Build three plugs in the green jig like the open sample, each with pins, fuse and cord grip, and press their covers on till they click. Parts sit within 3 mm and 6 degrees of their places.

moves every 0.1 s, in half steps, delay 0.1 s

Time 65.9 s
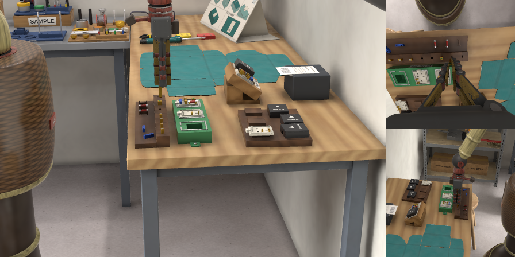C522 R481628673500600500492500600005e427471658

R562490425
R569498419
R565500422
R556500432
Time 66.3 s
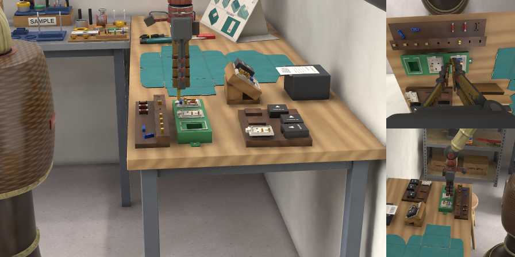C522 R496626658499600501492499600005e432473650

R545500445499498498500
R529502461
R517502476
hold
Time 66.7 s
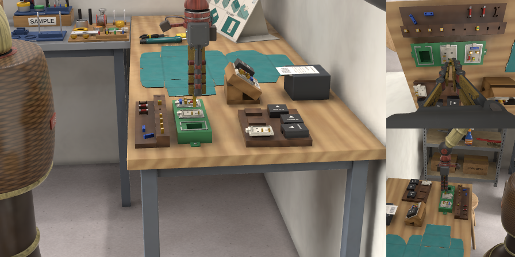C522 R505627647499600501491499600005e438477644

R499496498
hold
hold
hold
hold
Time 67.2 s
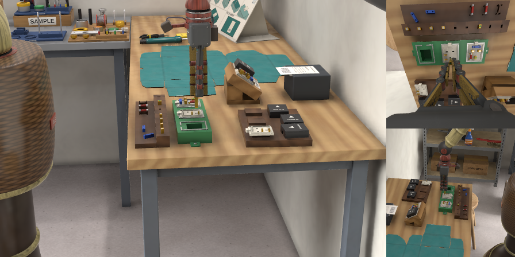C522 R505627647500600500491500600005e439477644

hold
R499508498
R499520498
R497522499
R497514499
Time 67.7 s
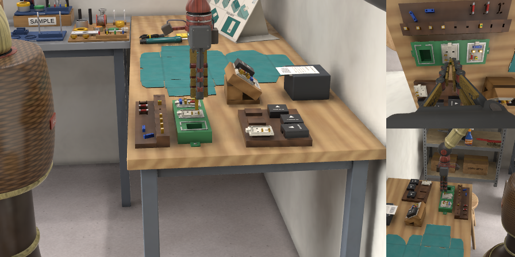C522 R505630647500600500491500600005e440479644

R497506499
hold
hold
R497508499
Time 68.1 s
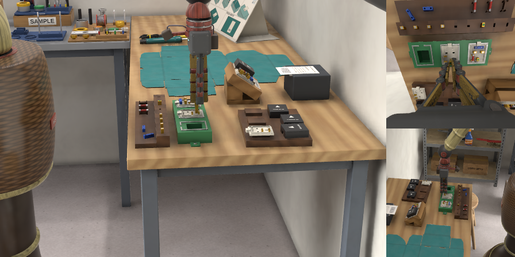C522 R505632647500600500491500600005e441480644

R497518497
R497520497
R499512498
hold
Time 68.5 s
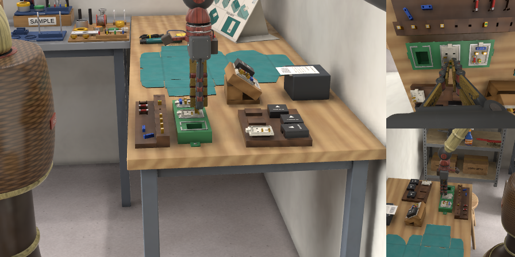C522 R505636647500600500491500600005e443482644

R497498499499500498510
R497496499500500500506
R497496499500500500500
hold
